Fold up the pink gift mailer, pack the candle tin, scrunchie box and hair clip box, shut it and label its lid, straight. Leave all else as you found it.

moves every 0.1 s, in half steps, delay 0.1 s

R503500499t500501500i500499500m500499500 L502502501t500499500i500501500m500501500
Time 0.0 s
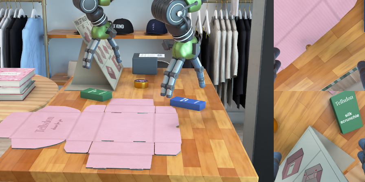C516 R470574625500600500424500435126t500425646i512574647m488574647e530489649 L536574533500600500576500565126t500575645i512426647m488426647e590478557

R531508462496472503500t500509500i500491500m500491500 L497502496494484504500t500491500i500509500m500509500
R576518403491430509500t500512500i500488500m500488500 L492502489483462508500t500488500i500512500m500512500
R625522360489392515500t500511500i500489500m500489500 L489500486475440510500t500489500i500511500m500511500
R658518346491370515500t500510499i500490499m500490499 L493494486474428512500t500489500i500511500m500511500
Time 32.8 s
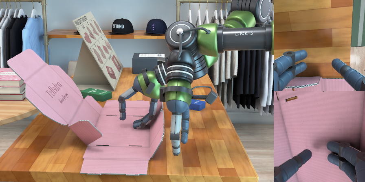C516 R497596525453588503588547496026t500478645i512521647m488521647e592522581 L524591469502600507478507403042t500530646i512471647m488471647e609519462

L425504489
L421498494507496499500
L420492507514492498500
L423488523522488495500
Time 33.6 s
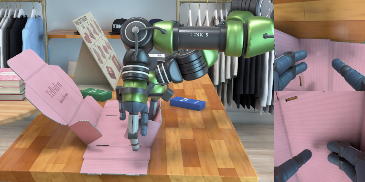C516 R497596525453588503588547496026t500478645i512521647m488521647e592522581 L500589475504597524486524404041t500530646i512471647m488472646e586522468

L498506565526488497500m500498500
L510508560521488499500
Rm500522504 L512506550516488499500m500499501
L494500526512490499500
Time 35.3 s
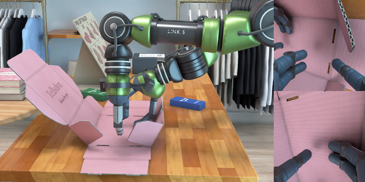C516 R497595525453588502588547496032t500478645i512527648m488526649e592522582 L491585492502591541497541409042t500530646i512471647m488471647e575522470

R481392535493520490500i500491498m500492498 L502506534497500501500
R478416556488538479500i500484497m500482497 L503510546
R477442573483556470500i500484496m500482496 L503512550497500501500
R475462586479568464500m500488497 L503512550497500501500
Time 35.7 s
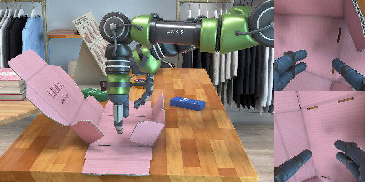C516 R494578530459591504590542485037t500478645i512531649m488533649e595522584 L491586496502592540497540408042t500530646i512471647m488471647e574522471

R474474594477572460500i500495499 L501510549
R473480600477574459500 L501512549497500501500
R470484601477574459500m500499500 L504512548
R463490602477574459500 L504516544
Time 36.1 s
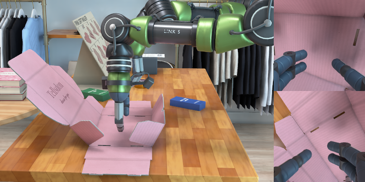C516 R490572546481598503583517446026t500478645i512522647m488521646e589522578 L491588504502592538496539408042t500530646i512471647m488471647e572521472

R454500602477572460500 L504520539499500502500
R437514601471572469500 L502528529
R423530599466570478500 L502536519
R408546598463570485500 L502544510
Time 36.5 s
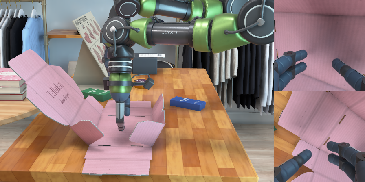C516 R483572562503600491554491416026t500478645i512521647m488521646e574521574 L491591511501593538496538407042t500530646i512471647m488471647e570521474

R398556596463568489500 L503546504
R392562595462568491500 L502534501
R397560589466564493500
R428544564477546493500 Lt500505502
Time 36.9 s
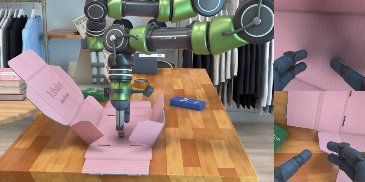C516 R466580577504595468516468407026t500478645i512521647m488521646e553515579 L491596512501593537496537407038t500526644i512471647m488471647e569521475

Lt500507502
Lt500508503
R499504502 Lt500510503
Lt500510504
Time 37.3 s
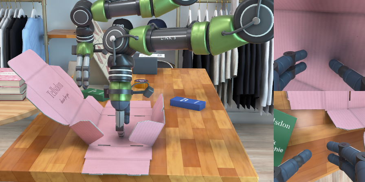C516 R457585585499591457496457410026t500478645i512521647m488521646e540508584 L491596512501593536496536407037t500525643i512471647m488471647e569521475

Lt500511504
Lt500512504
Lt500513504
Lt500514504
R498502499 Lt500515504
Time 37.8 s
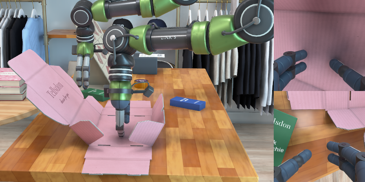C516 R457585585499591458496458409026t500478645i512521647m488521646e540508584 L491596512501593536496536407038t500526645i512471647m488471647e568521475

Lt500515503
Lt500516503
Lt500516503
Lt500517503
Lt500518503
hold
R493516490499500502500 Lt500519503
R484538477500502504500
R484550455499502506500 Lt500520503
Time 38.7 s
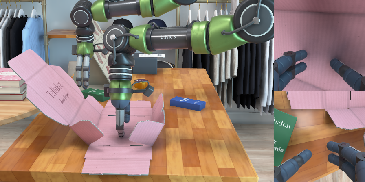C516 R456585585499591458496458409026t500478645i512521647m488521646e539508584 L491595512501593536496536407039t500527645i512471647m488471647e568521475

R493550435500504509500 Lt500520502
R520536430500502504500 Lt500521502
R556522442501500498500
R578512466500496491500 Lt500521502
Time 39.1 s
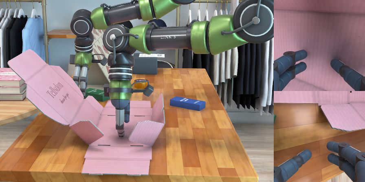C516 R455593576495590458497458410026t500478645i512521647m488521646e539508580 L491595512501593536496536407040t500528645i512471647m488471647e568521475

R584506491500494487500 Lt500522502
R589506498499492479500
R581494492500490480500i500501500
R575484476499490479500i500501500
